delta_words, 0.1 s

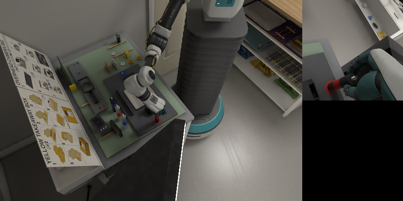R 21 1002 559, 0 100 0, 93 0 -36, 21, tips 15 28 124, 24 65 125, 7 64 125, -9 40 64, -21 39 59. Base. Camera 1948, -1 85 53, 100 1 0

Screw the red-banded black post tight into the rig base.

R right 2 up 1 ccw 3 close 3t500503500i499500500m500501500r500500501l500500500 B500500500
